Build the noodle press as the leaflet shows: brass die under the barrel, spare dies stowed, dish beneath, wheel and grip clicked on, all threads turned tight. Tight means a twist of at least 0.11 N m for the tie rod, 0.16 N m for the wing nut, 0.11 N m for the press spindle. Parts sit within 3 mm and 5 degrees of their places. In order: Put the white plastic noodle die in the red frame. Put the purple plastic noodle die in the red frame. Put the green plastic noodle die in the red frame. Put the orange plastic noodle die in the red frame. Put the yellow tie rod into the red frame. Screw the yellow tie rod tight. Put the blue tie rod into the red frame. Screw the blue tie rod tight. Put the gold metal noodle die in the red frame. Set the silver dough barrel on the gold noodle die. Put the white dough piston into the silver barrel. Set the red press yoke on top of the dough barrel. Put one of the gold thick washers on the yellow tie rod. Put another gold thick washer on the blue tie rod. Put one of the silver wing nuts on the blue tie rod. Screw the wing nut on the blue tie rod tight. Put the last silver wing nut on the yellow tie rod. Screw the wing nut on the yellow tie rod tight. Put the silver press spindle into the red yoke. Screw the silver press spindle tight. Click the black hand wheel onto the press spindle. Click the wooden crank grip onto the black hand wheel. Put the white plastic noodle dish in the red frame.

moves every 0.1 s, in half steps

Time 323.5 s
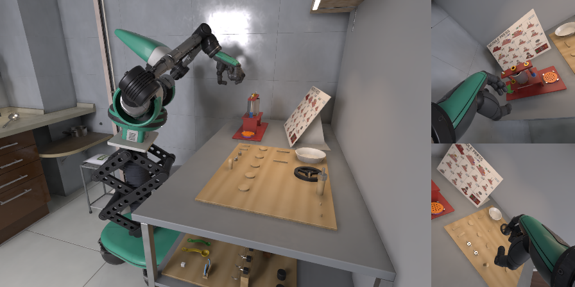C520 R514529496505600500600495499017t517524606i517570608m506543574r490540566l479539559e439522437 L515529615505600500400505502029t516475624i524432626m506432625r490460566l478461559e443522676

B498501425
B498501431
B498501439
B499501448
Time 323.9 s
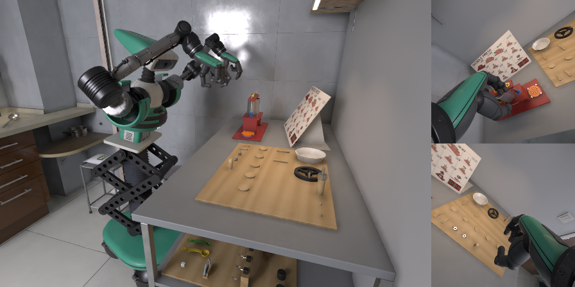C520 R499529474505600499598495479017t517524606i517570608m506543574r490540566l479539559e414522432 L523529590505600499402505522029t516475624i524432626m506432625r490460566l478461559e465522664

B499500458
B499500470
B499500482
hold
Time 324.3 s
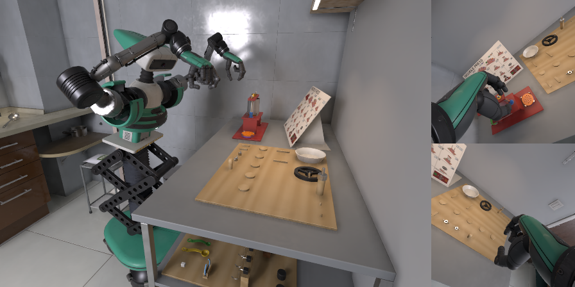C520 R490529465505600499595495470017t517524606i517570608m506543574r490540566l479539559e402522431 L525528578505600499405505531029t516475624i524432626m506432625r490460566l478461559e474522658

hold
hold
hold
hold
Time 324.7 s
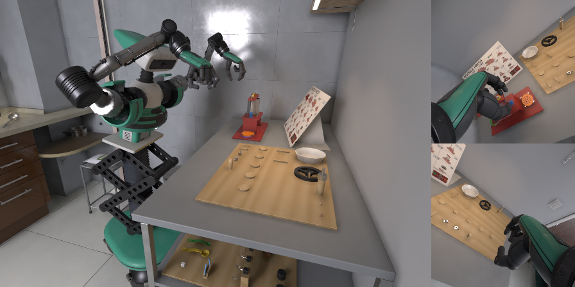C520 R490529465505600498595495470017t517524606i517570608m506543574r490540566l479539559e401522431 L526529578505600499405505531029t516475624i524432626m506432625r490460566l478461559e474522658

hold
hold
L501522477t499502501i500498500m500498500
L503544453500502500500
L504564433502502501500
